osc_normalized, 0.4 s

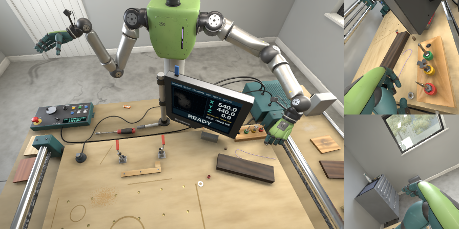R 396 -571 398, 92 -14 -37, -12 -99 8, 96, tips 15 -12 123, 21 106 124, 4 106 125, -13 107 122, -28 104 102. L 557 571 105, 5 9 -99, -77 64 2, 14, tips 17 -27 106, 17 -68 108, 6 -43 74, -10 -40 66, -22 -39 60. Camera 1066 165 884, -60 -10 -79, -16 99 -1

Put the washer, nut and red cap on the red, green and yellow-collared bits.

[0.000, 0.000, 0.000, 0.000, 0.000, 0.000, -1.00, 0.000, 0.000, 0.000, 0.000, 0.000, 0.000, 0.000, 0.000, 0.000, 0.000, 0.000, 0.000, 0.000, 0.000, 0.000, 0.004, -0.003, -0.011, -0.016, -0.001, 0.012, 0.70, 0.000, 0.000, 0.000, 0.000, 0.000, 0.000, 0.000, 0.000, 0.000, 0.000, 0.000, 0.000, 0.000, 0.000, 0.000]
